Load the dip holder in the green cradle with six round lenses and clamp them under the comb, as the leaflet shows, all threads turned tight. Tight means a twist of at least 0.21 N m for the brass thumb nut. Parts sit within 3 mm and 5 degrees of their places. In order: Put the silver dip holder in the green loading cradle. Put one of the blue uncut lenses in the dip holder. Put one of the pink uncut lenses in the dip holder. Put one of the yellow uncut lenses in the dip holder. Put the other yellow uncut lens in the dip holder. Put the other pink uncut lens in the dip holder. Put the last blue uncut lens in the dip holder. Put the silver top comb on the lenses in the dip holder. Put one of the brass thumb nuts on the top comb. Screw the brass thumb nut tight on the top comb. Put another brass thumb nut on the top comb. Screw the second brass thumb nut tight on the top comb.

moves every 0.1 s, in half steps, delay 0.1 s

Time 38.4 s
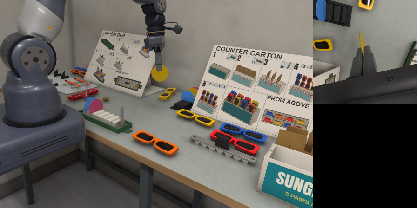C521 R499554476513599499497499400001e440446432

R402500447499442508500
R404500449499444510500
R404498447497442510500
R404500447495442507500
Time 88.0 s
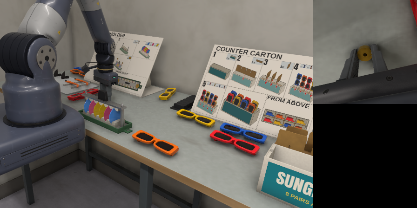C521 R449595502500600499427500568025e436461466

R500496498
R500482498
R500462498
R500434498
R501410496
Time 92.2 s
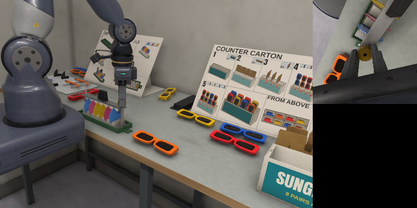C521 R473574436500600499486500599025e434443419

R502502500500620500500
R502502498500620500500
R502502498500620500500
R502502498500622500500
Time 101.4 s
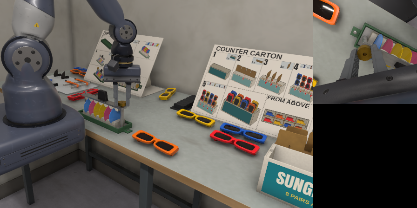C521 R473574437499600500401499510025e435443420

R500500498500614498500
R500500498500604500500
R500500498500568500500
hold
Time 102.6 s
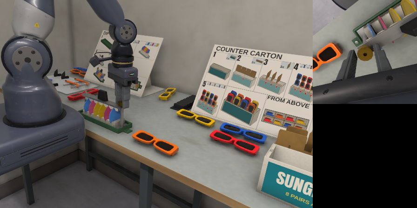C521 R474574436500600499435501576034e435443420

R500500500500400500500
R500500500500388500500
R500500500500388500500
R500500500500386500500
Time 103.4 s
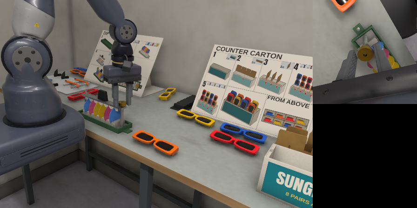C521 R474574436500600499429499429034e435443420

R500500500500388500500
R500500500500386500500
R500500500500388500500
R500500498500388500500
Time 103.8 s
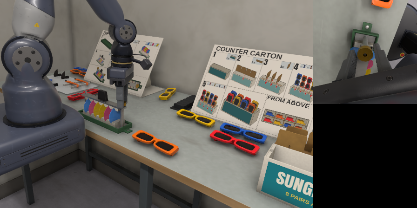C521 R474574436500600499506499400034e435443420

R500500498500388500500
R500500500500386500500
R500500500500386500500
R500500500498388500500
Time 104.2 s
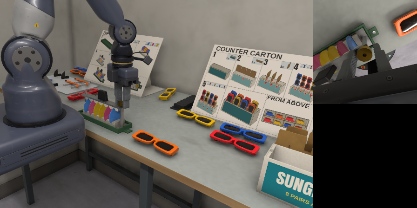C521 R474574436500600500578500438034e435443420

R500498500498386500500
R500498500500386500500
R500500498500388500500
R500500498500388500500
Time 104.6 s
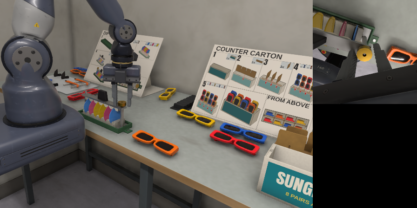C521 R474574436500600500598500517034e435443420

R500500500500388500500
R500500500500388500500
R500500500498388500500
R500500500498386500500
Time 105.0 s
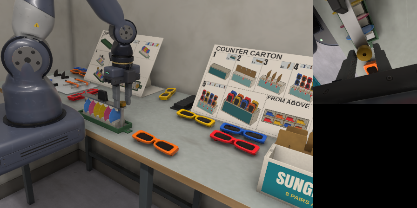C521 R474574436500600499552501585034e435443420

R500500500500412500500
R500500498500458500500
hold
hold
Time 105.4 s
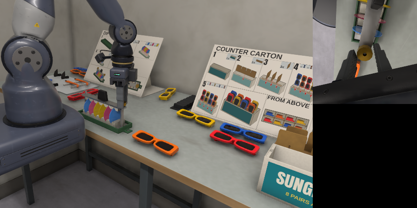C521 R474575436500600499515501599034e435443420

R500498500500500500466
hold
hold
hold
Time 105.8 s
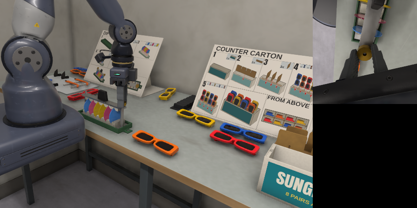C521 R474574436500600499514501599025e435443420

R500500500500508500500
R500500500500548500500
R500500500500590500500
R500500500502608500500
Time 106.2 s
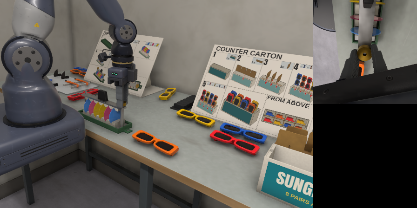C521 R474574436500600499547501588025e435443420

R500500500502612500500
R500500500500612500500
R500500500500612500500
R500500500500614498500
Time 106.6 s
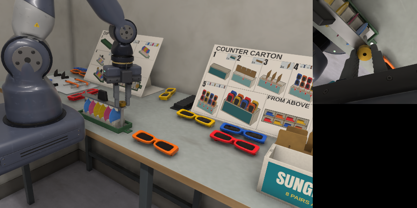C521 R473574436499600499597501523025e435443420

R500500500500612498500
R502500500500612498500
R502500500500614498500
R502500500500614498500
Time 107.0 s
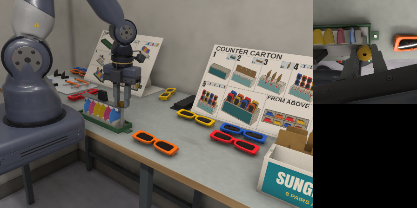C521 R473574436499600499582500443025e435443420

R502500500500614498500
R502500500500612498500
R502500500500612498500
R502500500500612498500
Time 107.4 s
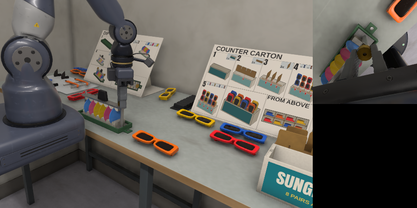C521 R473574436499600499512500401025e435443420

R502500498500614498500
R502500498500614498500
R502500498498612498500
R502500498498614500500
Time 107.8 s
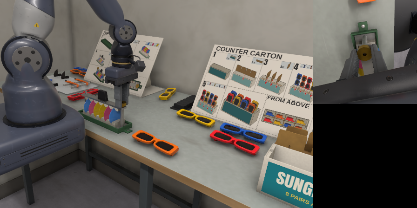C521 R473574437499600500433499426025e435443420

R502500498500612500500
R502500498500614500500
R502500498500614500500
R500500498500612500500
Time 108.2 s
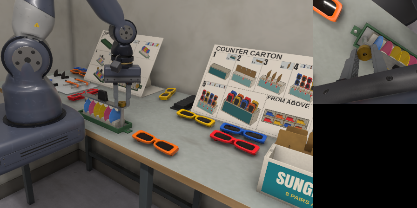C521 R473575437499600500400499500025e435443420

R500500498500614500500
R500502498500614500500
R500502498500606500500
R500500498500566500500
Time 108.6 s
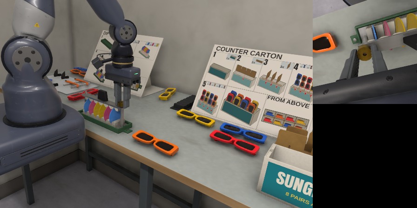C521 R474575437499600500432500574025e435443420

hold
hold
hold
R500500498500500500510
R500500498500500500509
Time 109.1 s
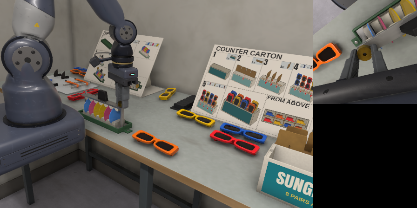C521 R474575436499600500441500580025e435443420

hold
hold
R500500500500474500500
R500500500500430500500
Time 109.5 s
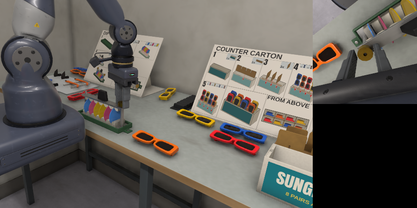C521 R474575436499600500439500579034e435443420

R500500500500400500500
R500500500500388500500
R500500500500386500500
R500500498500386500500
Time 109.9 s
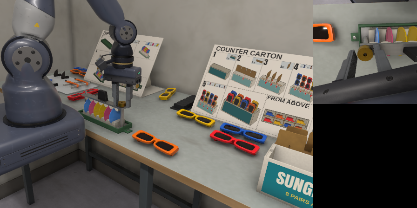C521 R474575436499600499401500517034e435443420

R500500498500388500500
R500500500500388500500
R500500500500386500500
R500500500500388500500
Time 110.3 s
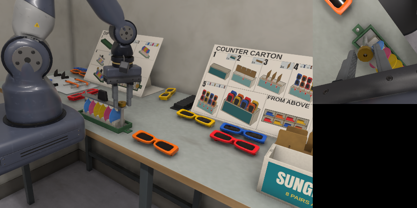C521 R474575436500600499422499437034e435443420

R498498500500388500500
R498498500500386500500
R500500498500386500500
R502500498500386500500
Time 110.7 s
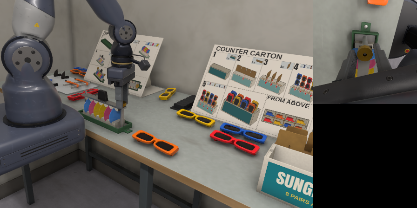C521 R473575436500600500495500400034e435443420

R500500500500388500500
R500500500498388500500
R500500500498390500500
R500500500500388500500
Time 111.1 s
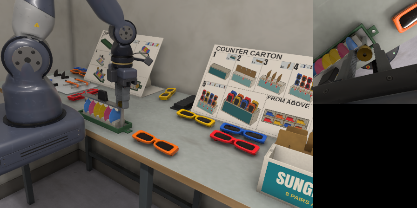C521 R474575436500600499571499430034e435443420

R500500500500388500500
R500498498500388500500
R500498500500386500500
R500500500500386500500
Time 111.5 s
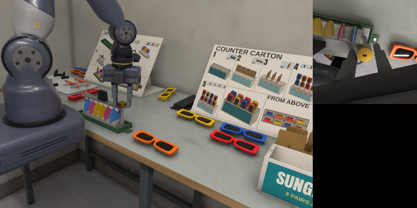C521 R474575436500600500600500507034e435443420

R500500500500388500500
R500500498500386500500
R500500498500390500500
R500500500498386500500
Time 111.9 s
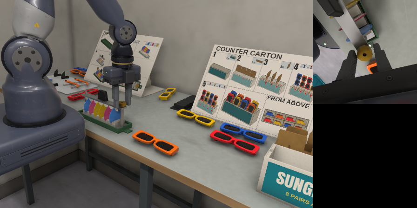C521 R474575436500600500561500579034e435443420

R500500500498410500500
R500500500500456500500
hold
hold
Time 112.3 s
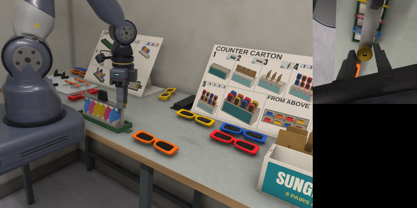C521 R474575436500600499514501599034e435443420

R500498500500502500466
hold
R500500500500500500500
hold
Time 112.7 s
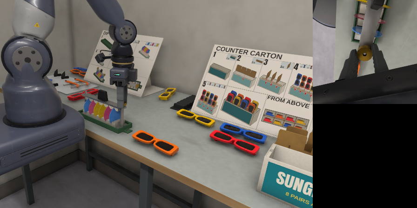C521 R474575436500600499515501599025e435443420

R500500498500508500500
R500500498500546500500
R500500498500588500500
R500500500500608500500
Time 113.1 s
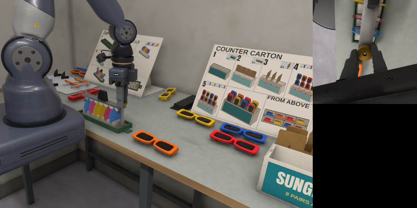C521 R474575436500600499538501593025e435443420

R500500500500614500500
R500500500500614500500
R500500500500614500500
R500500500500612498500
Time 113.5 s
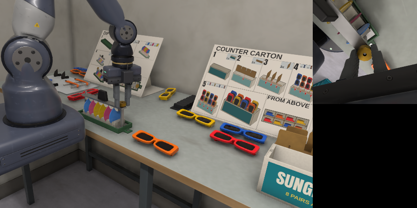C521 R473575436499600499594501533025e435443420

R500500500500612498500
R500502500500614498500
R500502500500612498500
R502502500500612498500
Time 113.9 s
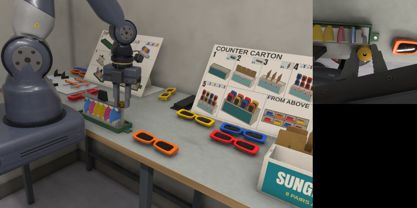C521 R473575436499600499588500452025e435443420

R502502500500614498500
R502502500500614498500
R502502500500614498500
R502502498500612498500
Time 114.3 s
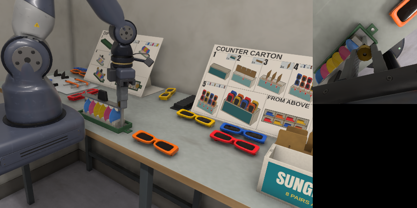C521 R473575436499600499522500402025e435443420

R502502498500612498500
R502502498500614500500
R502502498500614500500
R502502498500612500500
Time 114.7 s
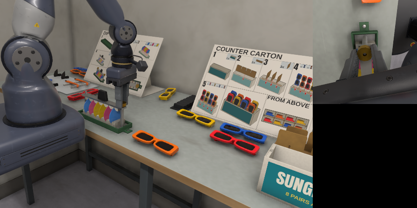C521 R473575436499600500441499419025e435443420

R502502498500612500500
R502502498500612500500
R500502498500614500500
R500502498498612500500
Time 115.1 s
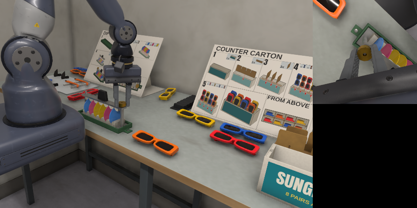C521 R473575437499600500401499490025e435443420

R500502498498614500500
R500502498500614500500
R500502498500606500500
R500502498500566500500
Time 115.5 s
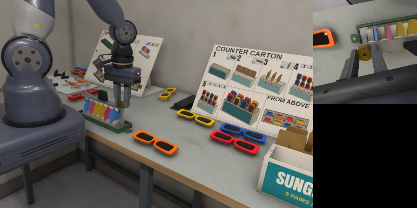C521 R474575436499600500426500567025e435443420

R500502498500526500500
hold
hold
R500502498500498500510
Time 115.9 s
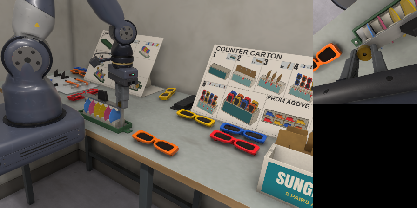C521 R474575436499600500441500581025e435443420

R500502498500498500509
hold
hold
R500498500500492500500
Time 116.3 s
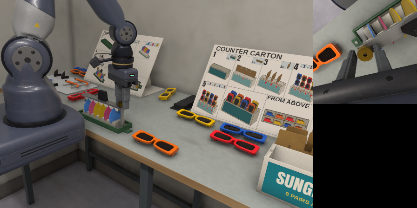C521 R474575436499600500441500581034e436443420

R500498500500452500500
R500500500500408500500
R500500500500388500500
R500500500500384500500
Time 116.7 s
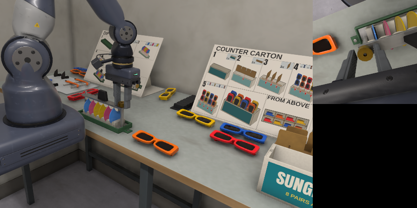C521 R474575436499600499411500546034e436443420

R500500498500384500500
R500500498500384500500
R500500500500384500500
R500500500500384500500
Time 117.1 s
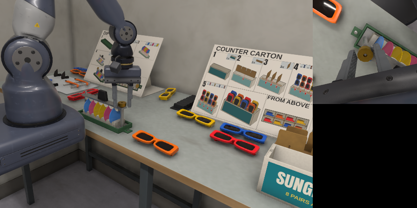C521 R474575436500600499408499461034e436443420

R500500500500384500500
R500500500500382500500
R500500500500384500500
R500498498500384500500
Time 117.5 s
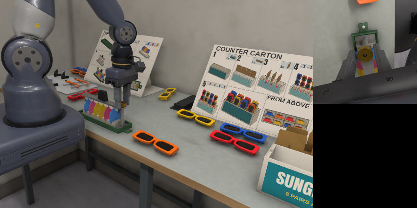C521 R474575436500600499470499405034e436443420

R500498498500382500500
R500500500500382500500
R500500500498382500500
R500500500498384500500
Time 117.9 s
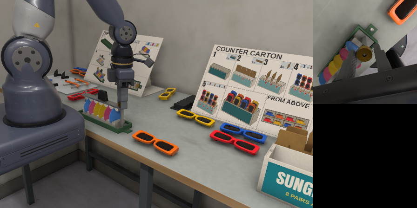C521 R474575436500600500554500416034e435443420

R500500500500382500500
R500500500500392500500
R500500498500434500500
hold
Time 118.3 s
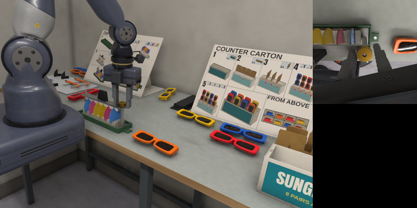C521 R474575436500600499598500481034e435443420

hold
R500500500500500500500
hold
R500498500500500500466
hold
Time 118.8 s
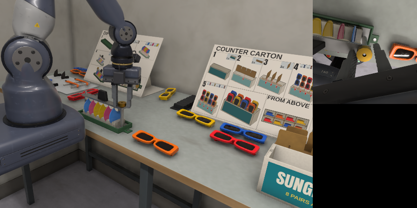C521 R474575436500600499599500485034e435443420

hold
hold
R500500500500508500500
R500500500500546500500
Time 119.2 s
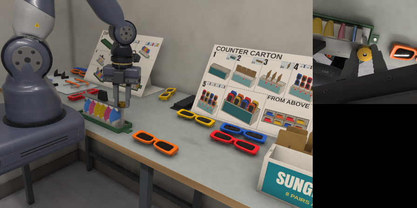C521 R473575436500600499599500485025e435443420

R500500500500586500500
R500500500500606500500
R500500500500612500500
R502500500500608500500
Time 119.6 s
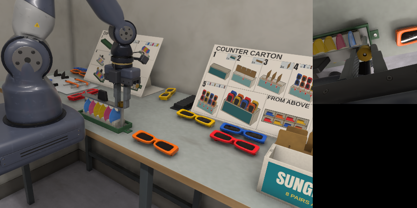C521 R473575436500600499570500429025e435443420

R502500500500610500500
R502500498500610500500
R502500498500610500500
R502500498500610500500
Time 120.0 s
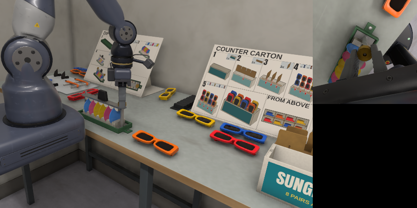C521 R473575436499600499496499400025e435443420

R502500498500610498500
R502500498500610498500
R502500498500612500500
R502500498500610500500
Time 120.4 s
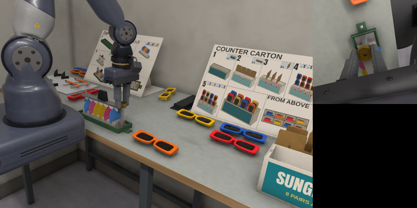C521 R473575436499600499424499435025e436443420

R500500498500610498500
R500502498500612498500
R500502498500604500500
R500502498500566500500
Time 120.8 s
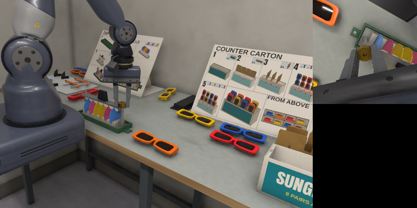C521 R473575436499600499401499511025e436443420

hold
hold
hold
R500502498500504500513
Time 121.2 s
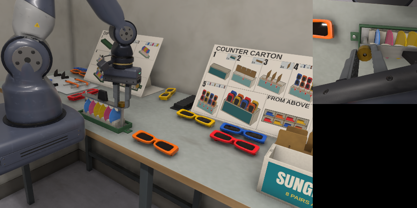C521 R473575436499600499404499529025e436443420

hold
hold
R500500500
R500498500
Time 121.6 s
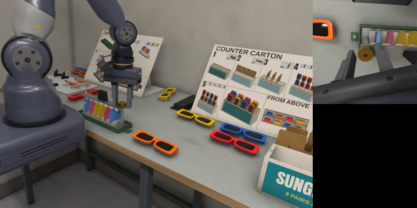C521 R474575436499600500405499530038e436443420

R500484500
R498464500500496498500
R489446509500476498500
R479436522500450500500
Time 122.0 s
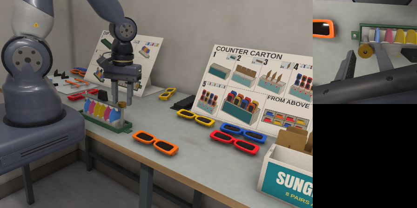C521 R473570437500600500404500527038e427442417

R467456534500424500500
R460484543500402500500
R456498547498394500500
R456500547500394500500
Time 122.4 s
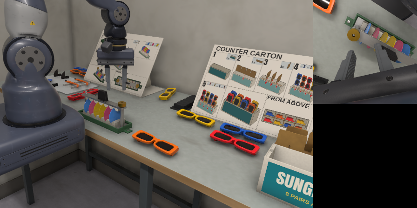C521 R466563444501600499405500467038e419441414

R454500546500390502500
R454502546500392502500
R454502546500392500500
R456500545502394500500
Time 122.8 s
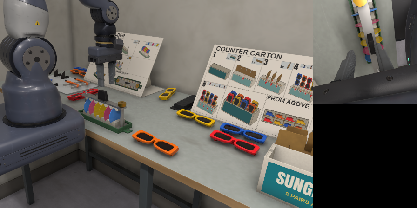C521 R456563455501600499459499409038e418441414

R454500545502392500500
R454500543500394500500
R452500540500392500500
R453500538500392502500
